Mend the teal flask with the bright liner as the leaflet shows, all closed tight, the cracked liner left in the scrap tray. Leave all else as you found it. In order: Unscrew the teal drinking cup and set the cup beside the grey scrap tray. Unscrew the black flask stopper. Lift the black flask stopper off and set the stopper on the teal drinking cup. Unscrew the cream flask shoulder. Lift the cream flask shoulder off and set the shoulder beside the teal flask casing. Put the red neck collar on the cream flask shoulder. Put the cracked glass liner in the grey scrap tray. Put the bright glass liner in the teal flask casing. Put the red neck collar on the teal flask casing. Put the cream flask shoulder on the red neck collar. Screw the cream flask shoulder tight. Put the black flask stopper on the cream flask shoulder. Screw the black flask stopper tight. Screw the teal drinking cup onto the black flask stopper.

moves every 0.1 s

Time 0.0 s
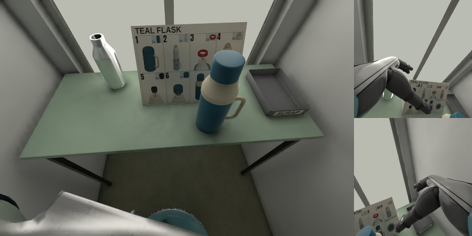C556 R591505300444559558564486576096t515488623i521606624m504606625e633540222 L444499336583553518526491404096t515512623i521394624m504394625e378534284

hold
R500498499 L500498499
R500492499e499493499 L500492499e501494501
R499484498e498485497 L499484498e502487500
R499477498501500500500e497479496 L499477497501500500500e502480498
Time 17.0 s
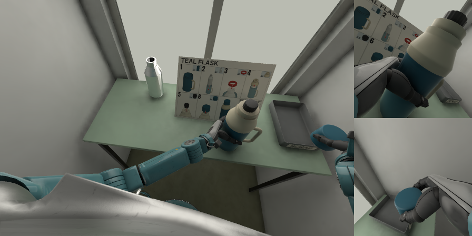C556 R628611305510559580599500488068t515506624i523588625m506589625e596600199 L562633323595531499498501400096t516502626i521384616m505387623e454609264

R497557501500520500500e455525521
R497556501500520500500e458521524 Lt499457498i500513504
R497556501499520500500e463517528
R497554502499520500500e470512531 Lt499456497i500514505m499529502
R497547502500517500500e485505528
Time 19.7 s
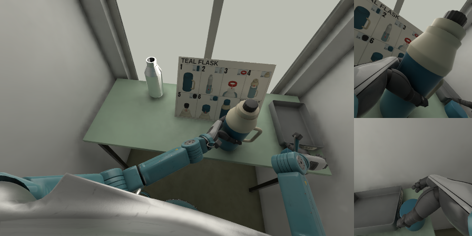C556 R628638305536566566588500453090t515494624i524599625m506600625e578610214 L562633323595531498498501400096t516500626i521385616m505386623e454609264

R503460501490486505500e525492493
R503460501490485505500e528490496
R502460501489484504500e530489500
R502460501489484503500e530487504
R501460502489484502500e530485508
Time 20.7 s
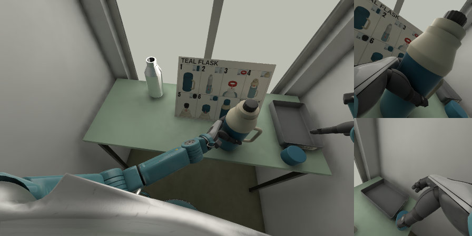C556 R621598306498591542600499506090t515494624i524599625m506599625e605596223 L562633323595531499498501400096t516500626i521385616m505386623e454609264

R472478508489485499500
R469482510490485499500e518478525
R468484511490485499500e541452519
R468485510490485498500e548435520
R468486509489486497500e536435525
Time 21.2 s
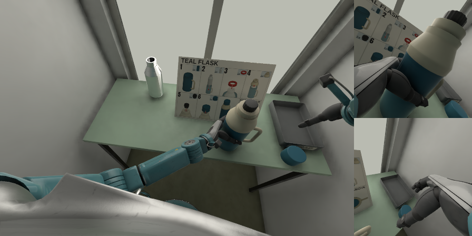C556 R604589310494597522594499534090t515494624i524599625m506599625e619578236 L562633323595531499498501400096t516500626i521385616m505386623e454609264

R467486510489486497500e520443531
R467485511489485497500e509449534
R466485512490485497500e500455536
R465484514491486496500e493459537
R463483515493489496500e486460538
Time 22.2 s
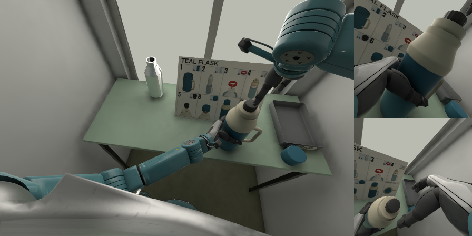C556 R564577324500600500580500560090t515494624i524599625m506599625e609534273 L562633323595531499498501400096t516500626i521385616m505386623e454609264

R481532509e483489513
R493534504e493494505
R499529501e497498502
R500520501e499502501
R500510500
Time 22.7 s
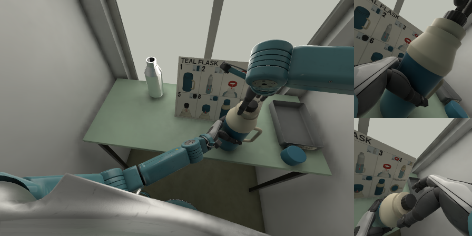C556 R560591326500600500580500560090t515494624i524599625m506599625e604531277 L562633323595531499498501400096t516500626i521385616m505386623e454609264

hold
hold
Rt500501500i500498500m500499500
Rt500507500i500492500m500493500
Rt500512500i500487500m500488500
Rt500511500i500487500m500488500
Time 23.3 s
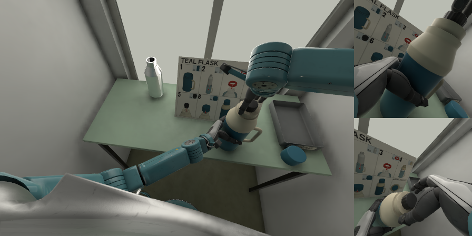C556 R560591326500600500580500560072t515503625i524589625m506591625e604532277 L562633323595531499498501400096t516500626i521385616m505386623e454609264

Rt500511500i500487500m500488500
Rt500511500i500487500m500488500
Rt500511500i500488500m500488500
Rt500510500i500488500m500488500
Rt500510500i500488500m500488500
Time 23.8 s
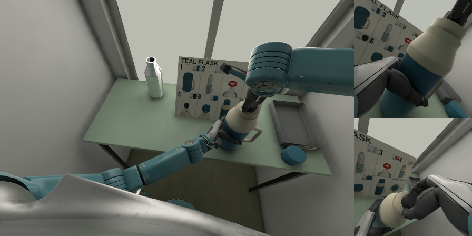C556 R560591326500600500580500560039t515518625i524572626m506573626e604532277 L562633323595531499498501400096t516500626i521385616m505386623e454609264

Rt500510500i500501500m500488500
Rt500502499i500497499m500498499
R499501500t501520495i498488497m500491496
Rt503536487i497478494m499482491 Lt499453496m499534502
Rt505545480i497474491m499476489
Ri497474491
Rt505545479i497472490m499475489
R500500500500499500500
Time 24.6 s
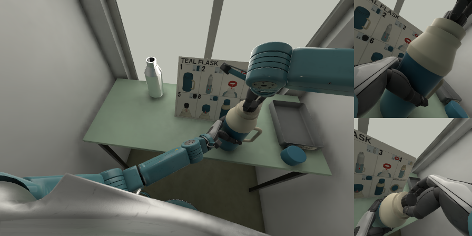C556 R560591326500600500580500560032t516523624i525570625m505570625e604532277 L562633323595531499498501400096t516500626i521385616m505386623e454609264

R500500500500490499500
R500500500500477499500
R501500500500463500500
R501500501500453500500e531496469
R500500500500448500500
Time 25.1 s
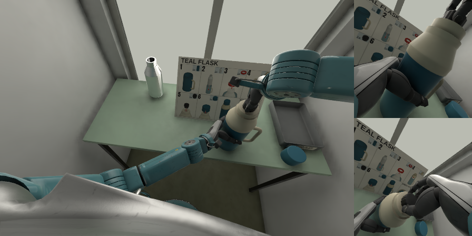C556 R561591326500600500543500591031t519523624i526569625m503568625e614531269 L561633323595531499499501400096t516500626i521384616m505386623e454609264

R500500500500446500500t500545479
R500500500500449500500e521498470
R500501500499453500500
R501501500499456500500e506493489
R501500500500458501500
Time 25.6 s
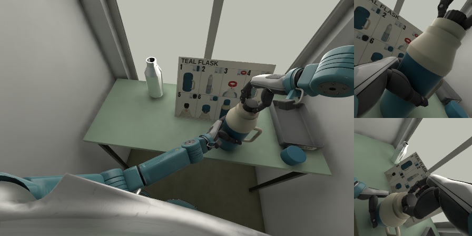C556 R561591326501600499456501590031t516523624i526569625m503569625e623529256 L562633323595531499498501400096t516500626i521384616m505386623e454609264

R501500501500460501500
R501500501500460500500e497518507
R500500501500458500500e493526513
R500500501500455500500
R500500501500451500500t502545479
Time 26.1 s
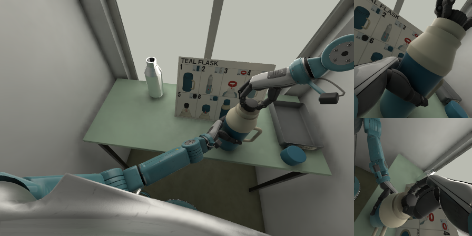C556 R561591326500600500407500536031t516523624i527569625m503569625e621537260 L562633323595531499498501400096t516500626i521384616m505386623e454609264

R500500501500448500500
R500500500500446500500
R500500500500446499500e461500538
R500501500500446499500e458493536
R500500501500446499500
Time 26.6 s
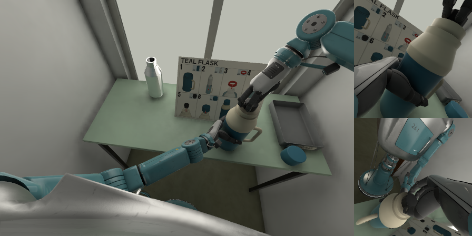C556 R561591326499600500417500444031t515522624i527568625m503569625e604540278 L562633323595531499498501400096t516500626i521384616m505386623e454609264

R500500501500447499500
R499501500500447498500e458488523
R500500500500446498500e462482518
R500500500500448498500e470485513
R500500501500455499500i494473489e480487507
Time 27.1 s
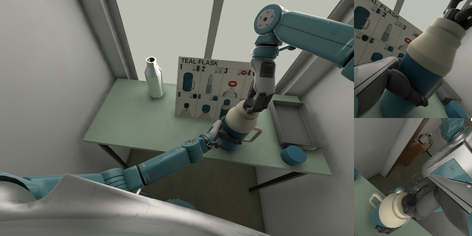C556 R561591326499600500497500400031t515522624i527568625m503569625e585534288 L562633323595531499498501400096t516500626i521384616m505386623e454609264

R500500500500466499500
R500500500500481499500
hold
hold
R499500500500500499500t503542483i493475491
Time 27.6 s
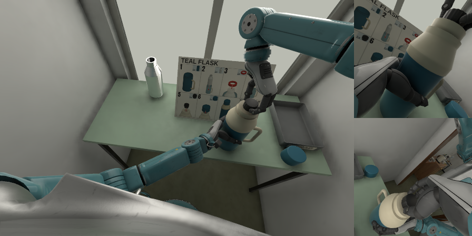C556 R561590326499600500528500404031t514522624i527567625m503569625e582532289 L562633323595531499498501400096t516500626i521384616m505386623e454609264

R499500500500501499500t501520495i496489497m502489496
Rt501500500i501500500m500500501
R500501500500502500500t500499500i502501500m500501500
R500501501500502500500t500499500i502501500m499502500
R500501501500504500500t500499499i501502499m500502499
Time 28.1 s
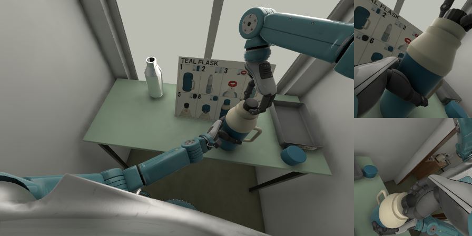C556 R561590326500600500526500403037t515519624i527570626m503571626e582532289 L562633323595531499498501400096t516500626i521384616m505386623e454609264

R500500500500515500500t500497499i501503499m500503499e502500500
R501500500500528500500t500493500i499509500m501509500
R501500501500540500500t500492500i497512500m502510500
R501501500500548500500t501495500i497507500m502506500e523504492
R501500500500552500500t501499500m502502500
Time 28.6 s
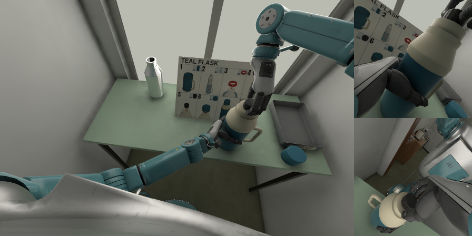C556 R561591326500600500471500404055t515512624i525581625m505581625e588534287 L562633323595531499498501400096t516500626i521384616m505386623e454609264

R501499500500552500500
R501500500500552501500i499500501e542499476
R500500500500552501500
R500500500500553501500e542493466
R500499500501553501500
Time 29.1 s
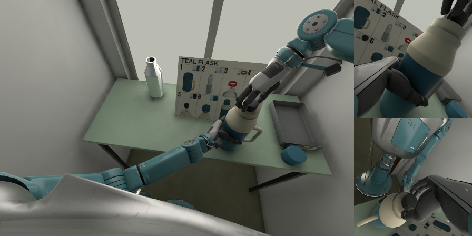C556 R561591326501600500405501468054t515512624i524581626m506581625e608532274 L562633323595531499498501400096t516500626i521384616m505386623e454609264

R501499500501552500500
R501500499501551501500e527484466
R500500499501547501500
R500500500501543501500
R500500500501539500500e501468487
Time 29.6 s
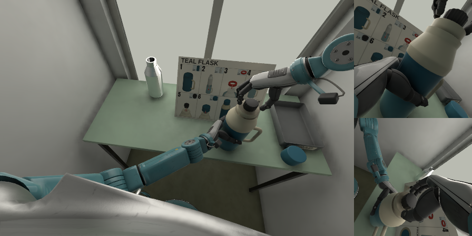C556 R561590326501600500416501554054t515512624i524581626m506581625e620523259 L562633323595531499498501400096t516500626i521384616m505386623e454609264

R500500500500534501500
R499499499500530501500e492472498
R499500499499529500500e496489500 Lt498452496m499533502
R499500499499533500500e503510501
R500501501500537500500e507526504
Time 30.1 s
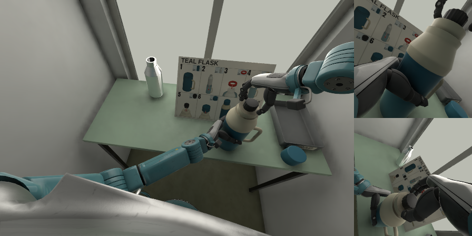C556 R560590326501600499459502591054t515512624i524581626m506581625e619515257 L562633323595531499498501400096t515500626i521384616m505386623e454609265

R501500502502542500500
R501499502501547500500
R500499501501551500500
R500500501500552500500e469498535
R500500500500550500500
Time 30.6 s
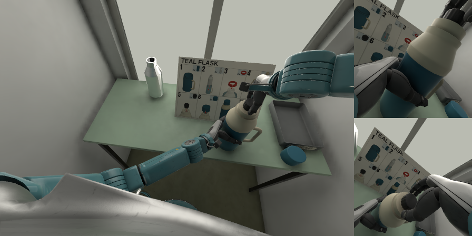C556 R561590326500600500542500591054t515512624i524581626m506581625e612520268 L562633323595531499498500400096t515500626i521384616m505386623e454609264

R500500500500544499500
R500501500500534499500e473495521
R500501500500518499500
hold
R500501499499501500500
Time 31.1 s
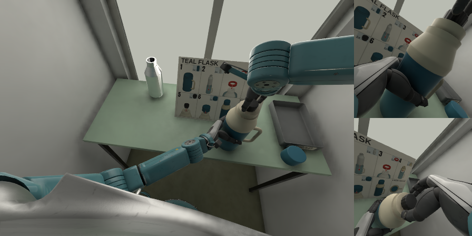C556 R561590326500600501580499561054t515512624i524581626m506581625e601519277 L562633323595531499498500400096t515500626i521384616m505386623e454609264

hold
R500500501t500502501i500499500m500499500
Rt500507501i500493500m500493500
Rt500512500i500488500m500488500
R500500500t500512500i500487500m500488500
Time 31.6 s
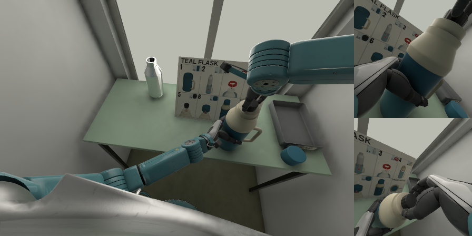C556 R561590326500600500580500560042t515518625i524575626m506575626e601519277 L562633323595531499498500400096t515500626i521384616m505386623e454609264

Rt500507499i500496499m500497499
Rt502522494i499491497m500492496
Rt504539485i498482494m500483492
Rt505545480i497477493m499479491
Rt505543480
R501500501500490500500t505545479i496474492m499476491
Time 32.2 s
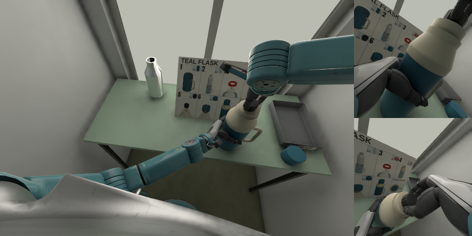C556 R560591326500600500579500562033t516524624i524572625m505571625e601519277 L562633323595531498498500400096t515500626i521384616m505386623e454609265

R501500501500476500500t505543480i497475492m500477491
R501500500500463501500t504541481i497476492m501478491e526497477
R501500500500453501500t504538485i497480494m501482493
R500500500500448500500t503532489i497483496m500485495
R500500500500447500500t502528491i498485496m500487496e529504467
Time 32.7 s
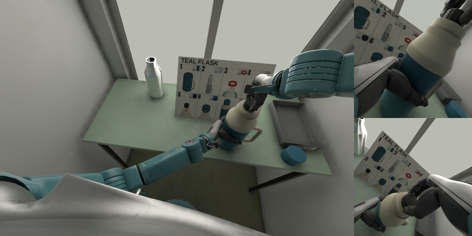C556 R561590326500600500515500599033t516523624i524571626m505571625e614519265 L562633323595531499498500400096t515500626i521384616m505386623e454609265

R500500500500451500500t502525493i498487497m500488497 Lt500452496
R500500500500456500500t501522494m500489497e512496481
R500500500499460501500t502523494m500489496
R500500500500463501500t502526492i498485496m500487495
R500500501500466500500t503532489i498483495m500485494e505512497
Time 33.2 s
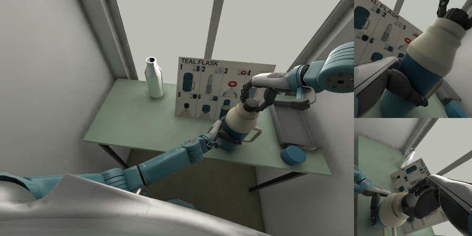C556 R561590326500600500443500582034t516522624i524571625m505570625e621519256 L562634323595531499498501400096t515500626i521384616m505386623e454609264

R500500501500466500500t503537486i497481494m500483493e505528502
R500500500500463500500t504539485i497480494m500482493e504540505
R500500500500459500500t504540484i497479494m500482493
R500500500500454500500
R500500500500450500500t503538485i498480494
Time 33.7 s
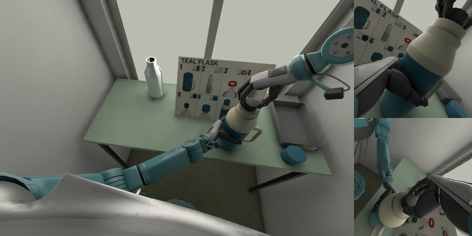C556 R561590326500600500403500523033t516523624i524571625m505570625e620534261 L562633323595531499498501400096t515500626i521384616m505386623e454609264

R500500500500448500500t503536486m500483494
R500500500500447500500t502534487i497481494m500484494
R499500500500446500500t502532489i497482495m500485495e460503537
R499500500500446500500t502531489i497483495e457496534
R500500500500447499500m501486495
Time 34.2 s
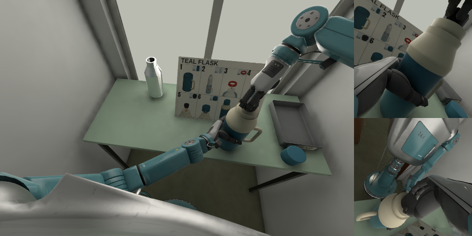C556 R561590326499600500425499433033t516523624i524571625m505570625e602538279 L562633323595531499498501400096t515500626i521384616m505386623e454609264

R500500500500447499500t502530490i498484496e456495526
R500500500501447499500
R500500500501447498500e466490515
R501500500501450498500e474483510
R501500500500457498500
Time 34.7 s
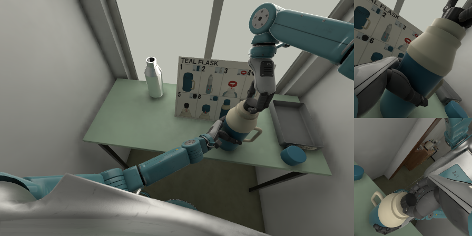C556 R560590326499600500508500400033t516522624i524571625m506570625e584533288 L562633323595531499498501400096t515500626i521384616m505386623e454609264

R501500500500469499500e490488503
R501500500500484499500
hold
hold
R501500501500501500500t501524493i498487497m500489497
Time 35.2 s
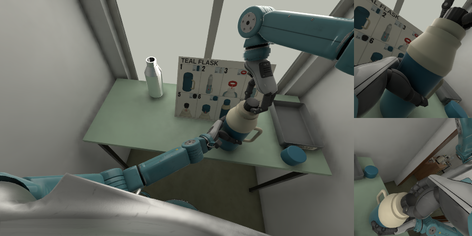C556 R560589326500600499529499404033t516522624i524571625m506570625e581530289 L562633323595531499498501400096t515500626i521384616m505386623e454609264

R501500501500502500500t500509498i499495499m500496499
R501500500501503500500t500499500i500501500m500501500
R501500500501505500500t500499500
R501500501500516500500t501499500i500502500m500502500
R500501501500528500500t501499500i500502500m500502500
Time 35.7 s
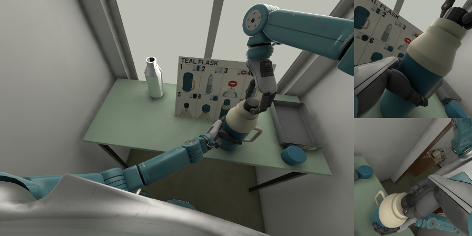C556 R561589326500600500511500401039t515520624i525573626m506573626e582531289 L562633323595531499498501400096t515500626i521384616m505386623e454609265

R500501500500540500500t501495500i500505500m500505500e514505496
R500500499500548500500t500491500i500509500m500510500
R501500500500552500500t500493500i499506500m500507500e533501485
R501500500500552501500t499497500m500503500
R500500500500552501500e542499476
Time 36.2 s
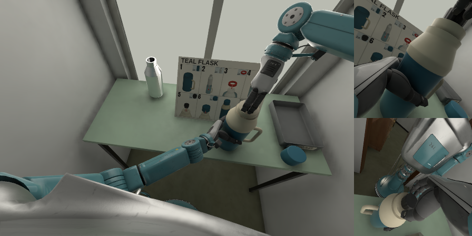C556 R561590326501600500431501428054t515512624i524581626m506581626e595533283 L562633323595531499498501400096t515500626i521384616m505386623e454609264

R500500499500552501500
R500500500500553501500e542493466
R501500500500553501500
R500500500500552500500e533487463
R500500500501551500500
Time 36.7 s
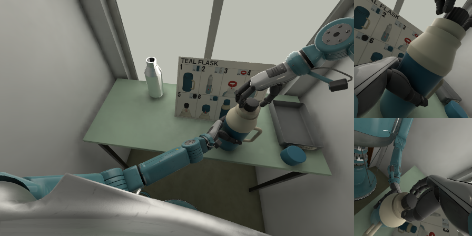C556 R561590326501600499401501515054t515512624i524581626m506581626e615529266 L562633323595531499498501400096t515500626i521384616m505386623e454609264

R500499500501547501500e518477472
R500500500501543501500
R500500500501539500500
R499500500500533500500
R499499499500529501500
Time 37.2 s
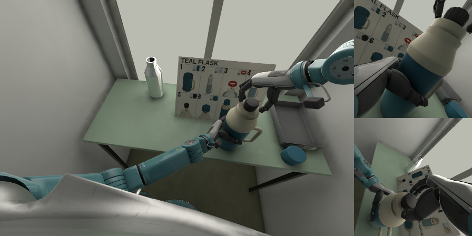C556 R561590326501600500435501576054t515512624i524581626m506581626e619514257 L562633323595531499498501400096t515500626i521384616m505386623e454609265

R500500499500527501500e492479499
R499500499499530500500e501501500
R500501500499534500500e506519503
R501500502501538500500e505525507
R501499502501543500500
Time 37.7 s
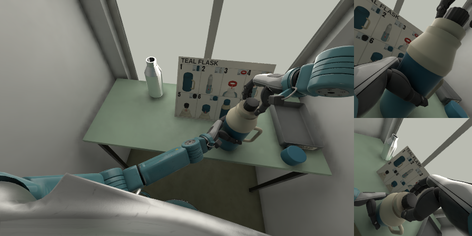C556 R561590326500600499490501599054t515512624i524581626m506581626e618515259 L562633323595531499498501400096t515500626i521384616m505386623e454609265

R500499501501549500500
R499500501500552500500e470496533
R499500501500552499500
R500500500500546499500e466497530
R500501500500539499500
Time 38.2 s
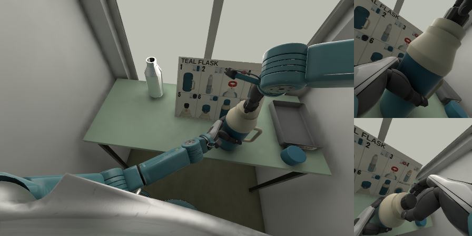C556 R561590326500600500570500572054t515512624i524581626m506581626e605516273 L562634323595531498498501400096t515500626i521384616m505386623e454609264

R500501500500524500500
R499501500499510500500
hold
hold
R501500500t500503500i500498500m500498500
Rt500508500i500493500m500492500
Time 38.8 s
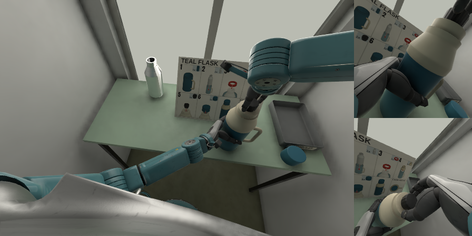C556 R561590326500600500580500560053t515513624i524580626m506581626e600516277 L562634323595531498498501400096t515500626i521384616m505386623e454609264

Rt500513500i500488500m500488500
Rt500512500i500488500m500489500
Rt501509498i500495499m500495498
Rt502525492i499489496m500490495
R500501500500499500500t504541483i497481493m499482491
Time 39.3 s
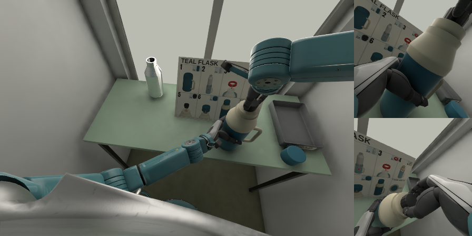C556 R561590326500600499580501560035t515522624i524572625m506571625e600516277 L562634323595531499498501400096t515500626i521384616m505386623e454609264

R500500500501489500500t505544480i497477493m499479491
R500499501501475500500t505545479i497475492m499477491e516495486
R501499501500461500500
R501499501500452500500t505543480m500478491
R501500500500448500500t505541482i497477493m500479492e534504466
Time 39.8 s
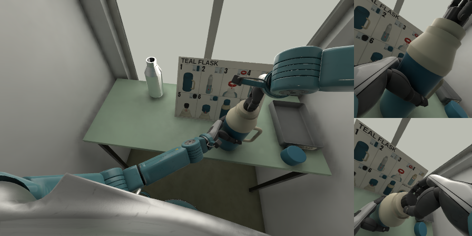C556 R561590326500600499540500591032t515524624i524571625m505570625e610516268 L562633323595531498498500400096t515500626i521384616m505386623e454609265

R500500500500447500500t504538484i497479494m500481493
R500500500500451500500t503534487i497481495m500484494e521501473
R500500500500457501500t503530490i497483496m501485495e512495481
R500500500500462501500t502528491i498484496m501486495
R500500500500465500500t502526492m501487496
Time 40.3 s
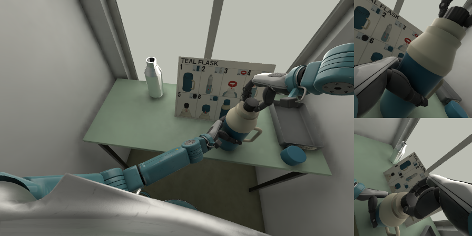C556 R561590326500600499459501591033t515523624i524572625m506571625e620515257 L562633323595531499498501400096t515500626i521384616m505386623e454609264

R500500501500467500500t502525492i498485496e508519497
R500500501500467500500t503529490i498483496m500485495e509535500
R500500500500464500500t503532488i497482495m499484494e507542503
R500500500500459500500t504535487i497481495m499483494e499542511
R500500500500455500500
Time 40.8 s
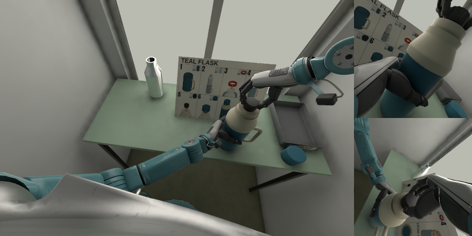C556 R561589326501600500413501549033t515523624i524572625m505571625e622531258 L562633323595531499498501400096t515500626i521384616m505386623e454609264

R500500500500451500500i498480494m500483493
R500500500500448500500
R500500500500447500500
R500500499500447500500e462501537
R500500499500447499500e458494535
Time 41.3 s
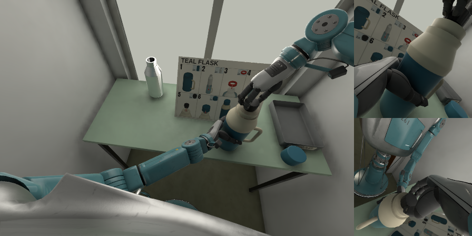C556 R561589326499600500409499460033t515523624i524571625m505570625e608538274 L562633323595531499498501400096t515500626i521384616m505386623e454609264

R500500499500446499500
R500500499500446499500e456495527
R501500500500447499500e459490522
R501500500500447498500e465487515
R501500500500450498500e473486510
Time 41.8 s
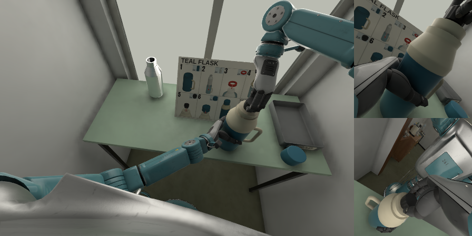C556 R560589326499600500481500402033t515523624i524571625m505570625e586534287 L562633323595531499498501400096t515500626i521384616m505386623e454609264

R502500500500456498500e482485505
R502499500500467499500
R502498500501483499500
R501498500t503535487i497481495m501484495
R501497500
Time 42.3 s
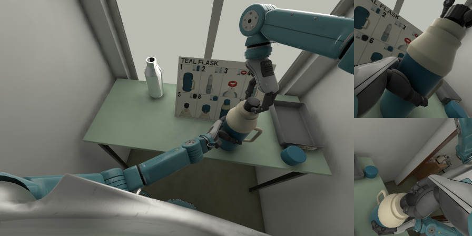C556 R561589326500600500528500404033t515523624i524571625m506570625e582530289 L562633323595531499498501400096t515500626i521384616m505386623e454609264

R501497500e498493501
Rt503533488i497482495m499484494e498494501
hold
Rt504531489m499485494
hold
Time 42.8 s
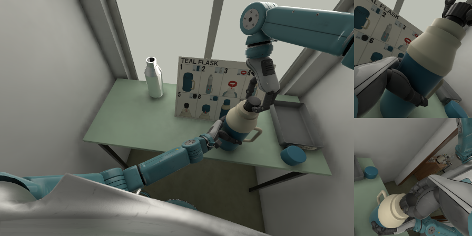C556 R561588326500600500528500404033t515523624i524571625m506571625e581528288 L562633323595531498498501400096t515500626i521384616m505386623e454609265

R500499500
R503490499500506500500
R507479498500515500500t503533489e506486497
R521478495500529500500e521486490
R536486490500540500500e538490482
